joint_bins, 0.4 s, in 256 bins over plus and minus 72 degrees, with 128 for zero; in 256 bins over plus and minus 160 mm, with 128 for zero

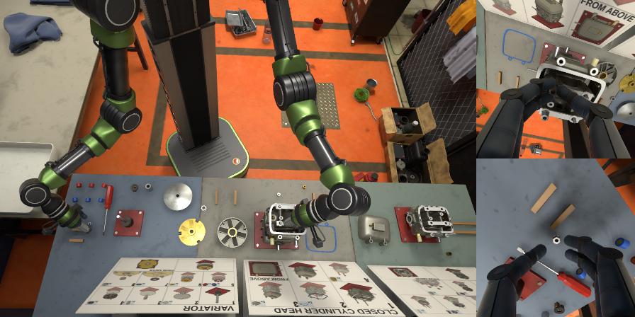R joints 67 11 82 40 -90 95, 324 -618 50, 0 0 -100, -94 -33 0, 25, tips 0 -22 145, 12 20 147, -12 20 147. L joints -12 52 49 40 -102 92, 708 13 250, 0 1 -100, -32 -95 -1, 1, tips 0 9 145, 12 -8 146, -12 -9 146. Torso joints 712. Base. Camera 740 -253 1080, -34 23 -91, 48 88 4

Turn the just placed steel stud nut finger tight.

128 128 128 128 128 128 53 128 128 128 128 128 128 128 128 128 127 141 103 120 120 96 1 128 127 127 128 129 127 128 129 128 128 128 128 128
